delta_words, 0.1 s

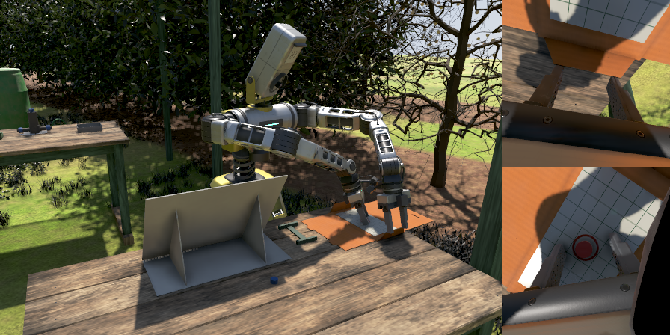R 430 627 1296, 41 91 -11, -27 0 -96, 59. L 501 601 1169, 15 95 -26, 87 0 49, 60. Base. Camera 647, 0 32 95, 100 -1 0

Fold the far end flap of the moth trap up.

R right 1 down 10 tipaway 0 L left 4 down 4 away 11 tipaway 2 tipleft 2 B500500500
